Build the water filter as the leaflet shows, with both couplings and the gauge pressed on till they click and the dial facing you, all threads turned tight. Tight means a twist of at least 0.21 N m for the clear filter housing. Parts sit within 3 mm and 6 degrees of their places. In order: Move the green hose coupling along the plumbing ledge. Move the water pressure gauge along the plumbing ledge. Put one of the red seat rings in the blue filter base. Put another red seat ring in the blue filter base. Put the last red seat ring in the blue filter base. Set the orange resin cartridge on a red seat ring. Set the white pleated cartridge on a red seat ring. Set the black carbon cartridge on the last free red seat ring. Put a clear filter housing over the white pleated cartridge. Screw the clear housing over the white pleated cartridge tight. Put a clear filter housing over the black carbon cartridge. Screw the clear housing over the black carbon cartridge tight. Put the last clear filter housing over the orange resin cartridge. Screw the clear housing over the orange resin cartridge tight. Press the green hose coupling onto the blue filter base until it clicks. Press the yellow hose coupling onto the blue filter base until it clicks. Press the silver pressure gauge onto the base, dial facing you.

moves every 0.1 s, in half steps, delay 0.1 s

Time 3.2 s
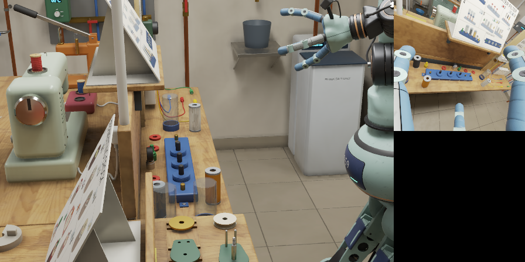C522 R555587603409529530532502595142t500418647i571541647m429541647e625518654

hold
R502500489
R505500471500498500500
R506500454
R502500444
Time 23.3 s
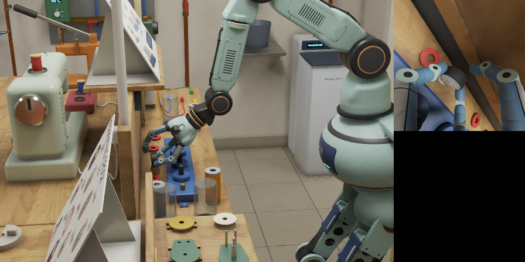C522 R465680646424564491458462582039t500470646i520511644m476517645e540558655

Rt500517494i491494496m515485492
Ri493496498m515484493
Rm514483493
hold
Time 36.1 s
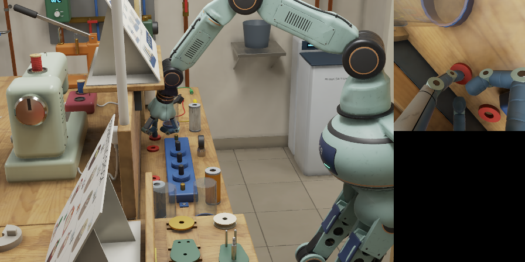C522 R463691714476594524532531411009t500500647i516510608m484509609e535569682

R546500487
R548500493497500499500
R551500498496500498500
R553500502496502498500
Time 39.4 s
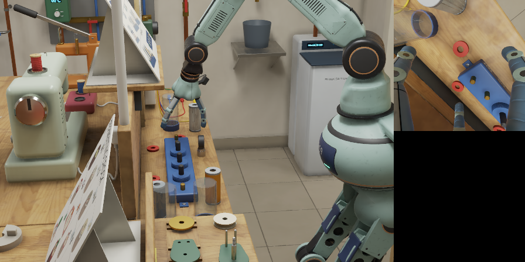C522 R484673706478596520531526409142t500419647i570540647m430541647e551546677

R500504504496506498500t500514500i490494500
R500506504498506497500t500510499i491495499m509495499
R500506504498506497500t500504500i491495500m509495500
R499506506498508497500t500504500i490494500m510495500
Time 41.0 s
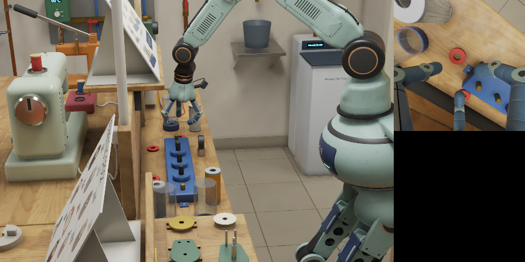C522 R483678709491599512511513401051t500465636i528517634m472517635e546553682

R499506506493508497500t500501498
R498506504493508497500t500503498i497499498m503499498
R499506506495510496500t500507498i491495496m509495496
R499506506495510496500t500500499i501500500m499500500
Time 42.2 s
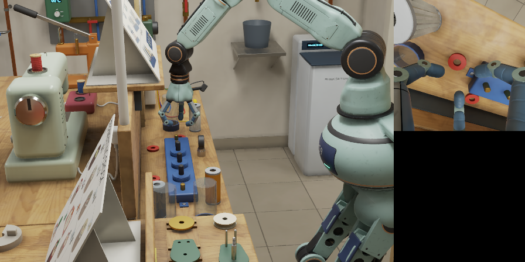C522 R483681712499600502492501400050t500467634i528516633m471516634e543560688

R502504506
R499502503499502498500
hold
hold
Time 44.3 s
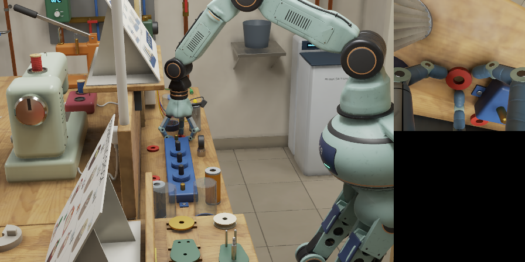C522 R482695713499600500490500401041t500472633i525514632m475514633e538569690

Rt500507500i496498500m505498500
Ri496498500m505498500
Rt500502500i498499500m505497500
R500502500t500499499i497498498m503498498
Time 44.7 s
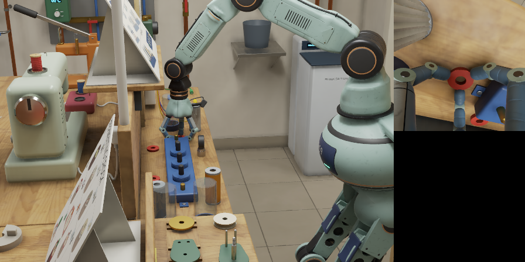C522 R482695713499600500490500401035t500476633i523514633m479513634e538569690

Rt500501498i495496497m505496497
Ri495497497m504497497
R500502500m503498498
Ri496498498
R500502500
hold
R500502500
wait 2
R500504500
hold
R500502500
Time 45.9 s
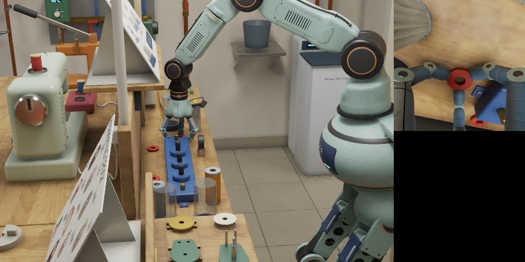C522 R482696713499600500490500401034t500475632i522513632m479512632e537570690

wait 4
R500494500
R500486500
R502480499
R504476495
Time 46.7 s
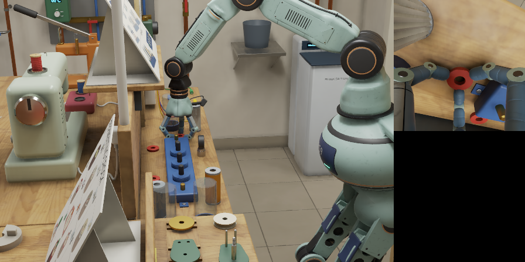C522 R483693713499600500490500401034t500475632i522513632m479512632e538568690

R510464486
R516452473500502500500
R522442453500504500500
R523438436499506503500
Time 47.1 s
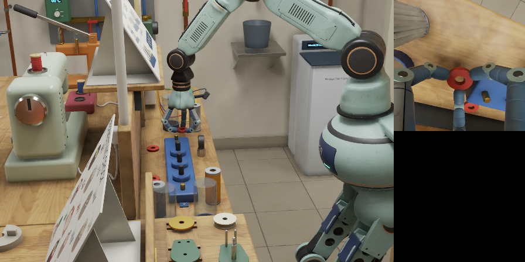C522 R487682705499600500488500401034t500475632i522513632m479512632e543558686

R516448421499508503500
R508460412499508503500
R498474407499506503500
R488482403499506503500
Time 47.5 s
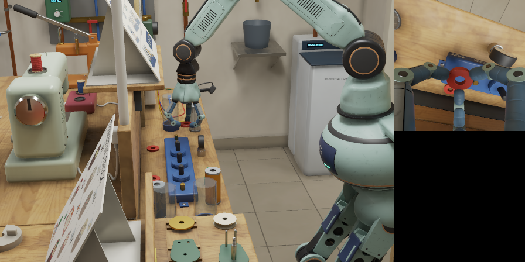C522 R488674688496600500483500401034t500475632i522513632m479512632e548548675

R482494405498508501500
R478504410498508501500
R479512426498506501500
R484514449
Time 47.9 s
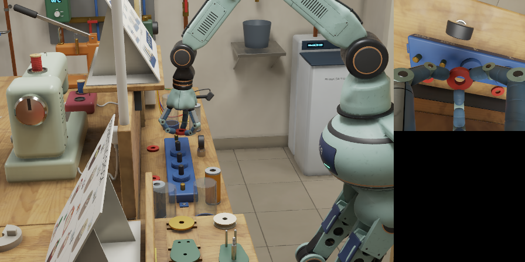C522 R484675668495600500477499403034t500475632i522513632m479512632e547549666

R492510472499502503500
hold
R500500500498500501500
hold
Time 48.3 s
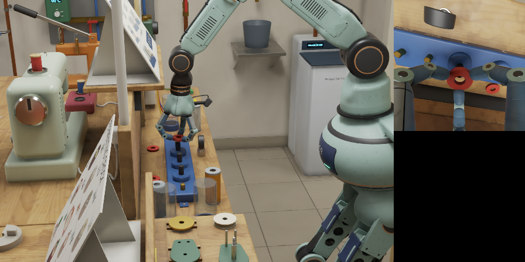C522 R483676666494600500477499403034t500475632i522513632m479512632e546550664

hold
R500502500
R500506500
R500508500
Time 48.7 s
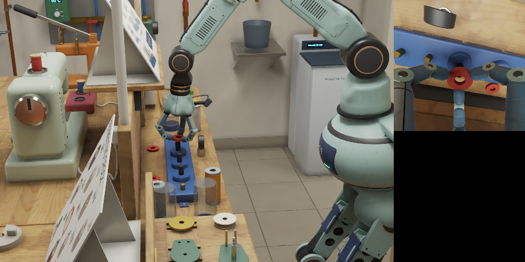C522 R483676666494600500477498403034t500475632i522513632m479512632e546550664

R498510501
R500512500501500502500
R501512502i497498499m504499498
R500510500
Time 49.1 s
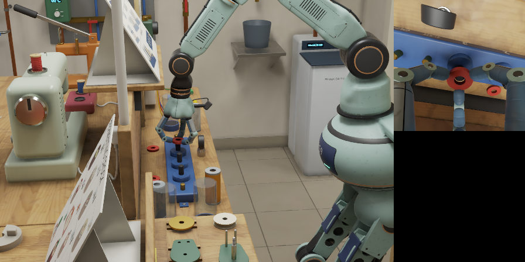C522 R483679666493600500477499403034t500475632i522513632m479512632e545551664

R500512500
R500514500
R501512502
R503512501
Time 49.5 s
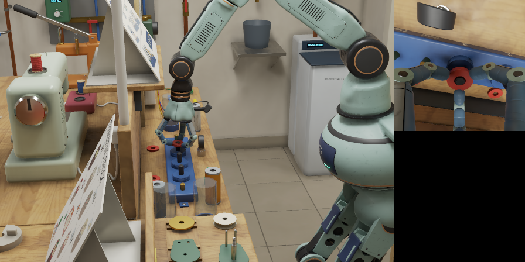C522 R483681666493600500477499403034t500475632i522513632m479512632e544553664

R502512499
R502512499
R500510500
R501510502
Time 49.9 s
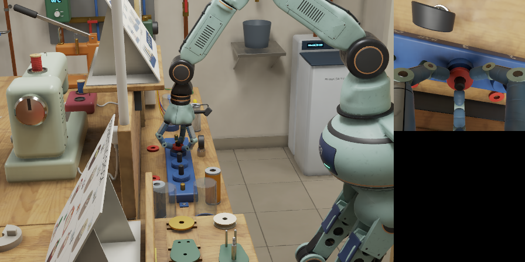C522 R483684666493600500477499403034t500475632i522513632m479512632e542554664

hold
R502502499
hold
hold
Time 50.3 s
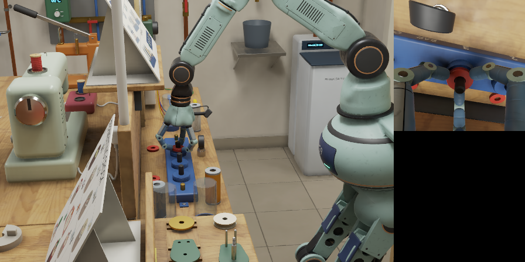C522 R483684666493600500477499403034t500475632i522513632m479512632e542555664

Rm503499499
Rt500501500i499499500m501500500
Rt500499500i501501500m499501500
Rt500496500i503502500m497502500
Rt500494500i505503500m496502500
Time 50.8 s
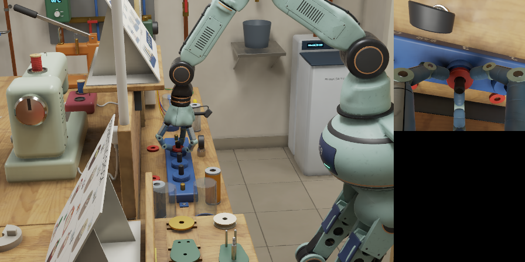C522 R483685666493600500477499403039t500473632i524514632m476514633e542555664

Rt500493501i506503501m494504501
Ri504502501m495503501
Rt500498501i502501501m497502501
hold
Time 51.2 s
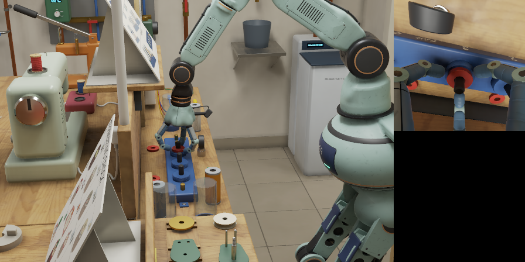C522 R483684666493600500477499403050t500467634i528516633m471517633e542555664

hold
R502482499
R505460497
R516448485
R529450475
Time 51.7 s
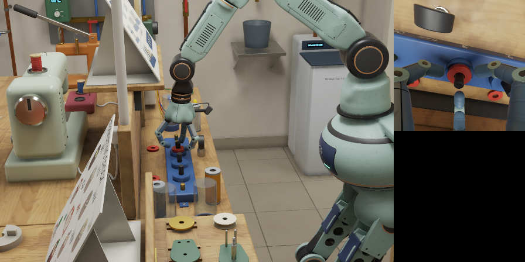C522 R485678665493600500477499403050t500467634i528516634m471517634e546550664

R530460469
R524472471
R513486483
hold
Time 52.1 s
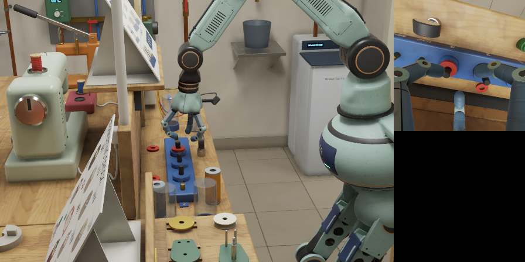C522 R490671660493600501477499403050t500467634i528516634m471517634e552544661

hold
hold
hold
Rt500509505i496498503m504498503
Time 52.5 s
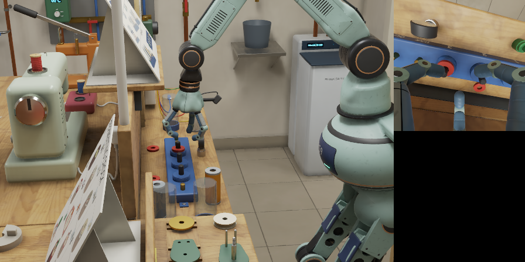C522 R490671659493600500477499403050t500467634i528516634m471517634e552544661

Rt500528509i495499514m505497514
Rt500545506i490498520m510494520
Rt500554493i486497517m507495517
Ri487496508m510493508
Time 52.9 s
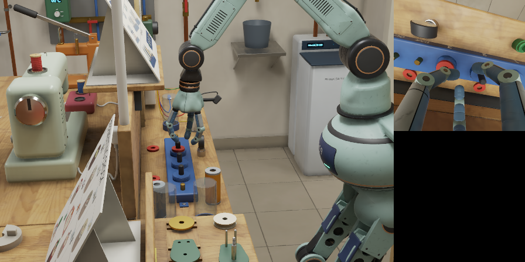C522 R490671659493600500477499403032t500518640i521516655m477513655e552544661

Rm507495502
Ri497498500
Rt500499500i497498496m506497497
Rt500489507i496495486m507496485
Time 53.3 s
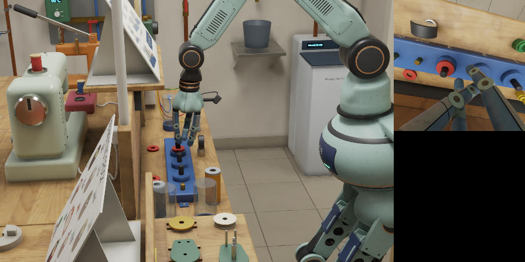C522 R490671659493600500477499403029t500530633i514513655m484509655e552544661

Rt500476513i498495467m505498467
Rt500477512i506499459m496503459
Rt500480508i508503468m492505468
Rt500484507
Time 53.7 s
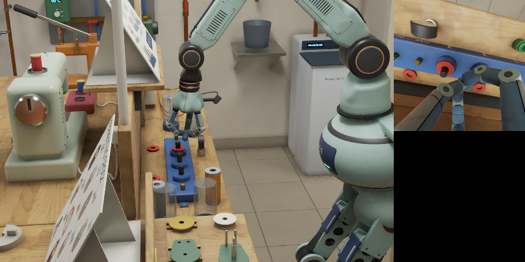C522 R490671659493600500477499403010t500505645i515508612m485508612e552544661

Rt500493502i503503497m497503496
Rt500497501i502501498m498501498
R499500503500498500500i501500498
R497500514506486501500
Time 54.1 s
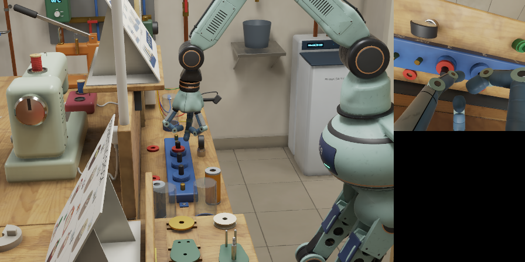C522 R490671659493600500477499403010t500501647i517510609m483509609e552544661

R493500530514474503500t500499500
R490502544521462503500
R487504551524456501500
R483506551524450501500
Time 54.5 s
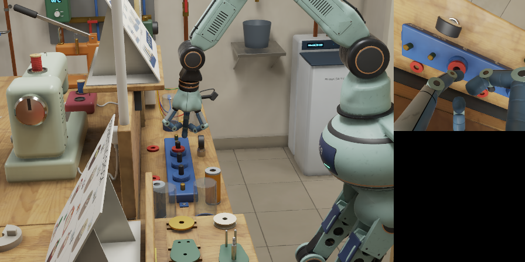C522 R488672668490599511503512401010t500500647i517509608m483509609e551544662

R478506547526448500500
R476508544526448500500
R475510539526448500500
R471512537525448498500
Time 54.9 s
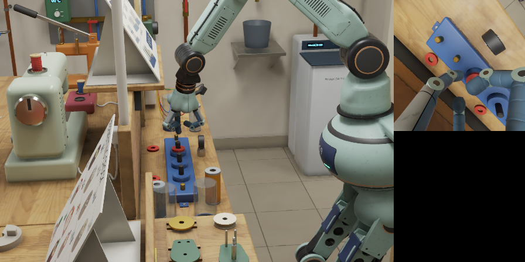C522 R482673678483596524541529413010t500500647i517509608m483509609e549547663

R468512532524450497500
R465516531524448497500
R462520529526448496500
R461524527526448496500
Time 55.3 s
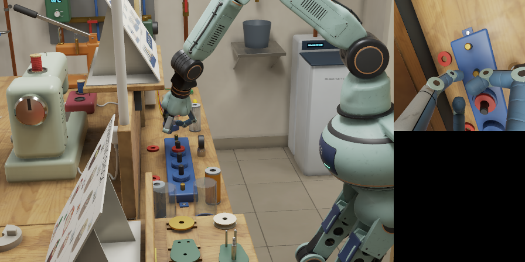C522 R474677686475591532571540442010t500500647i517509608m483509609e544552664

R457524525523450495500
R462522522519458497500
R467520516515468498500
R481512507509482499500
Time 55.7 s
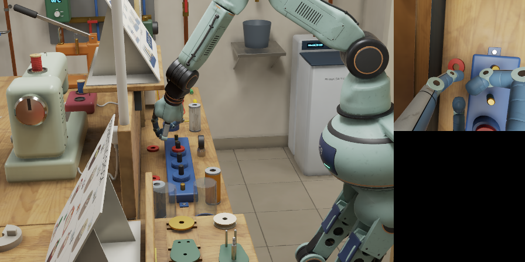C522 R465682690467587536587543475010t500500647i517509608m483509609e540558665

hold
hold
hold
R491516501499500498500
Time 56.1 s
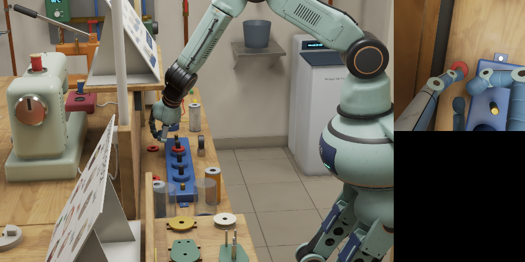C522 R465682690466587536587544476010t500500647i517509608m483509609e539559665

R482530502500500496500
R482536502500500493500
R487530501501500494500
R493526500501500494500
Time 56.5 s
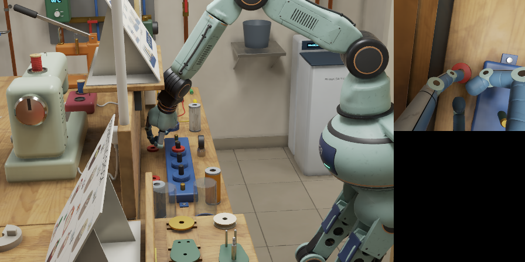C522 R462689691470588536588540476010t500500647i517509608m483509609e535566666

R497518499
R497510499
hold
hold
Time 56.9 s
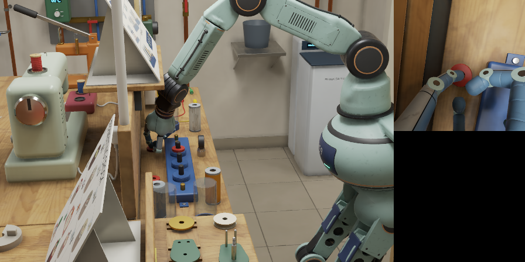C522 R461691691471589536589539476010t500500647i517509608m483509609e534568666

hold
R498498523497502499500
R497498547496506500500
R498500553492516503500
R501500547489524505500
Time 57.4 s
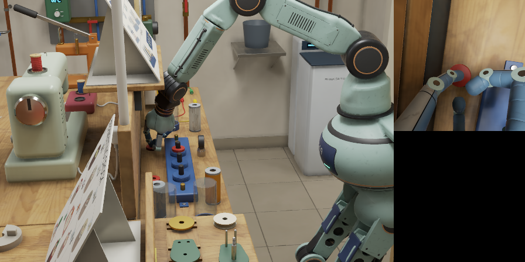C522 R461691698473590535587538470010t500500647i517509608m483509609e534569670

R506500539484528505500
R509498532483530506500
R511498529484530505500
R515500528483530504500
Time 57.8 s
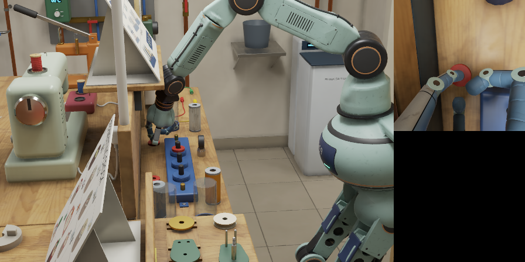C522 R462691705476592530578537449010t500500647i517509608m483509609e534569676

R518500524482530502500
R525498524482532502500
R533498522484530501500
R541498519484528501500
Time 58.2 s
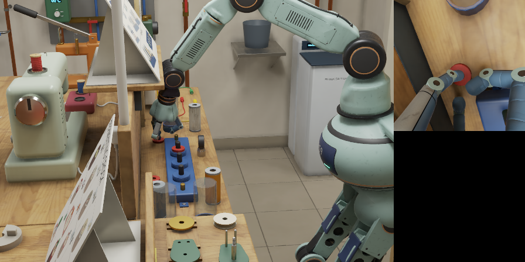C522 R468691710481596523561530427010t500500647i517509608m483509609e536567681

R546500513485526498500
R551500510485520495500
R554500506488514496500
R550500504491508494500
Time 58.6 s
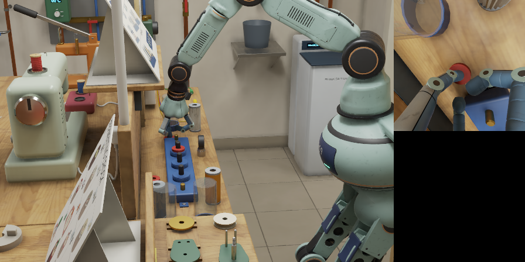C522 R478691713485598516550521416010t500500647i517509608m483509609e540562685

R530500502
R508500502499502498500
hold
hold
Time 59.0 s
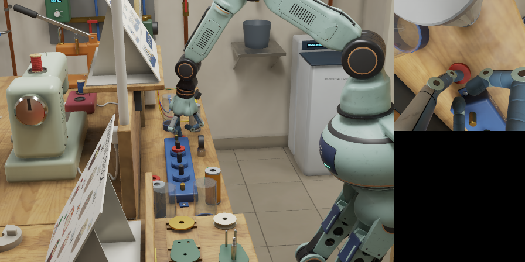C522 R483691713488598513547518414010t500500647i517509608m483509609e541561686

R503486498
R505470497
R504464491
R503462482
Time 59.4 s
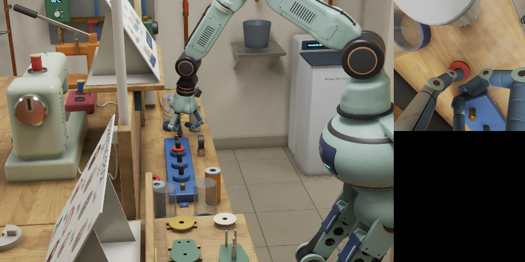C522 R484687712488598513547518414010t500500647i517509608m483509609e543557684

R503452475
R502444470499500498500
R501448476
R501462483
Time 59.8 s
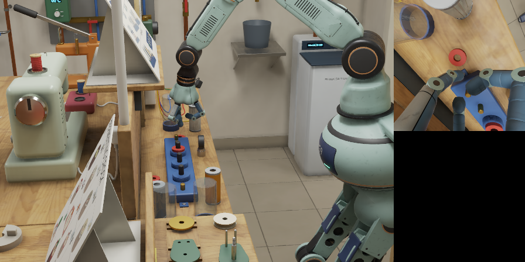C522 R484676707488598513548517414010t500500647i517509608m483509609e548550680

R500480493500500500500
R499492498
hold
hold
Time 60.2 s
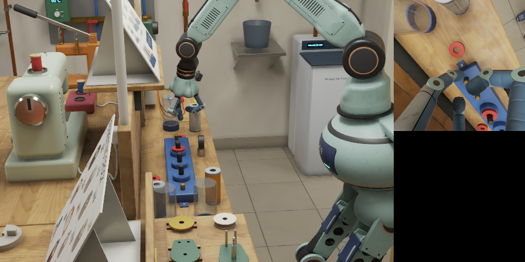C522 R484672705488598513548517414010t500500647i517509608m483509609e549548679

hold
Rt500488504i503502511m497502511
Rt500464509i517510531m483510531
Rt500441506i540523538m460524538
Rt500436498i548528526m452528526
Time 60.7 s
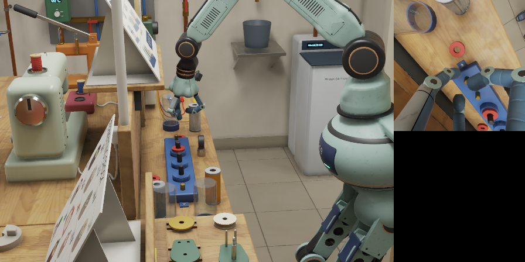C522 R484672705488598513548517414056t500467655i532518638m467518638e549548679

Ri535521509m465521509
Rt500479494
Rt500489495i508505498m492505498
Ri505503499
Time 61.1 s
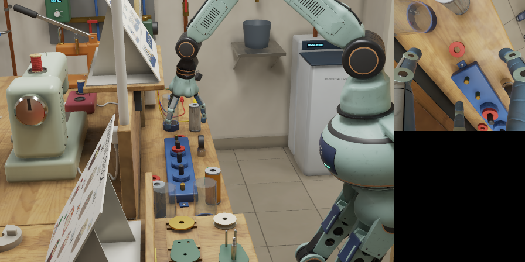C522 R484672705488598513548517414138t500424649i566539647m433539648e549548679

Rt500501498i496497499m504498499
R501502502500502500500t500515499i490494500m510494500
R502504503499506498500t500514500i490494500m510494500
R500506504497508499500t500510500i490494500m509494500
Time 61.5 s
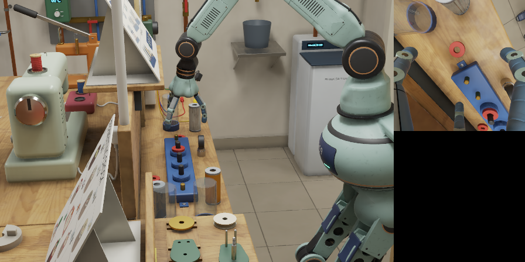C522 R484673706488598513547517413127t500429647i562536647m438536647e549549679

R500506504497510499500t500504500i490494500m509495500
R502506506496510498500t500504500i490494500m509495500
R500506504496510498500t500504500i490494500m509495500
R500506504497510499500t500506500i490494500m509495500
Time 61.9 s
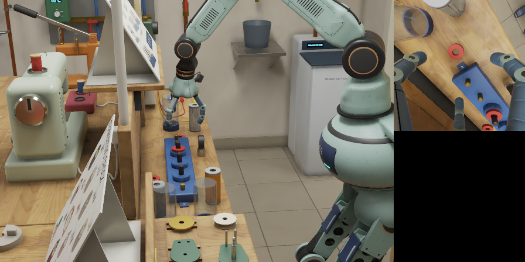C522 R485674707491599511539514409103t500438647i549528647m449529647e548550681

R500506504497510499500t500508500i490494500m510494500
R499506503497510499500t500509500i490494497m510494500
R499506503497510499500t500508500i490494493m510494496
R500506504496510498500t500508499i490494489m510494491
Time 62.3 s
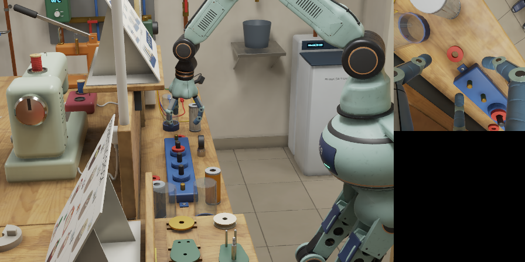C522 R485675707492599510532512406077t500447647i536521644m461522646e547551682

R500506504496510498500t500508499i495497494m510494487
R499506506497512499500t500511494i496498494m504498494
R498506504497512499500t500512491m503498495
R499504503497512499500t500510491i498499497
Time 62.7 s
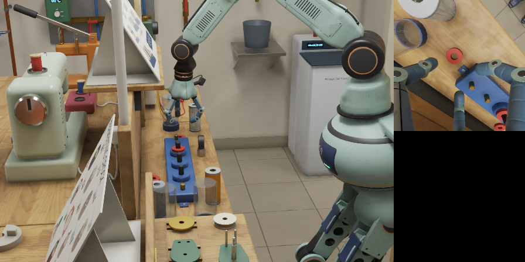C522 R484676708494599508526510404058t500458643i530517636m470517636e546553683

R500504504496512498500t500505494
R499506506496510498500t500502496
R499506506497510499500t500502499i499499500m501500500
R499506503499512498500t500501502i496498498m504498498
